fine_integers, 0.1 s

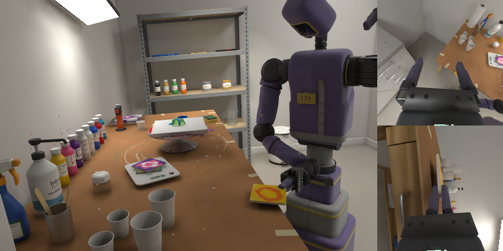R 337 3 24, 99 -10 -3, 3 -1 100, 6. L 367 235 480, 85 -21 -48, -25 -97 -2, 68. Camera 1080 332 448, -70 -67 -25, -67 74 -8
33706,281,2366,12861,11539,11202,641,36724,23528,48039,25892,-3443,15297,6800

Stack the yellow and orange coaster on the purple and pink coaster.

34703,-3069,4324,13350,11142,10464,12,36715,23504,48037,25896,-3455,15310,6800
